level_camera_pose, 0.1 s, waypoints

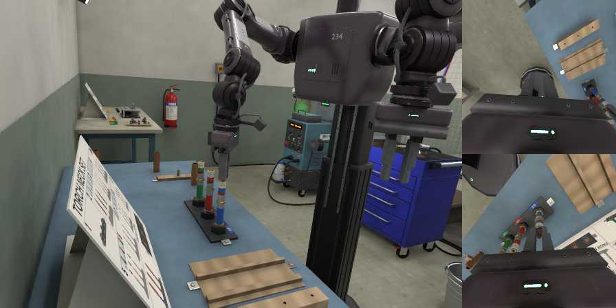R 0 259 774, 0 100 0, -24 0 -97, 8. L 300 148 511, 0 100 0, -98 0 22, 20. Base. Camera 434, 2 25 97, 100 -8 0
R500565443500600500476500403008 L575537378500600500402500522020 B500500500

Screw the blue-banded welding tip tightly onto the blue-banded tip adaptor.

R500565444500600500422500437000 B501500500
